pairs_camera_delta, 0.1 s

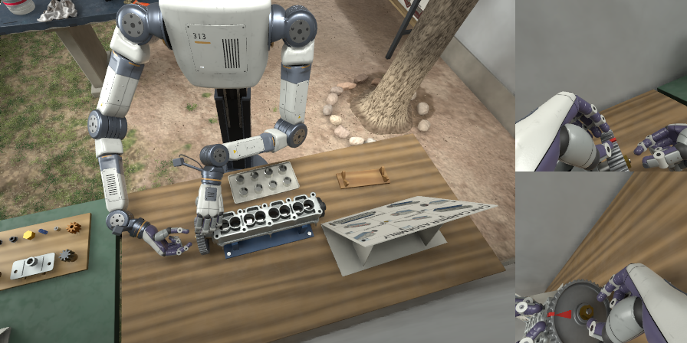R -234 222 855, 97 -20 12, 21 98 1, 16, tips 15 25 124, 16 68 125, 6 44 74, -10 40 66, -22 39 59. L -179 168 794, -29 80 52, -21 -58 79, 12, tips 15 -33 124, 21 -61 126, 4 -61 125, -12 -62 122, -28 -64 109. Base. Camera 950, 1 -49 -87

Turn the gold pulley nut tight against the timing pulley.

R: position x=+2 y=+1 z=+0 rotation rx=+0.2 ry=+0.0 rz=+0.1 grip=-8 thumb thumb_x=+1 thumb_y=+7 thumb_z=-1 index index_x=+1 index_y=-8 index_z=-1 middle middle_x=+0 middle_y=+0 middle_z=-3 ring ring_x=+0 ring_y=+0 ring_z=-3 little little_x=+1 little_y=+0 little_z=-2 | L: position x=+2 y=+6 z=+6 rotation rx=+0.3 ry=+0.3 rz=-0.3 grip=+9 thumb thumb_x=-4 thumb_y=+10 thumb_z=+2 index index_x=+0 index_y=+0 index_z=+0 middle middle_x=+0 middle_y=+0 middle_z=+0 ring ring_x=+0 ring_y=+0 ring_z=-1 little little_x=+0 little_y=+0 little_z=+0 | base forward=+0 left=+0 turn_left=+0.0
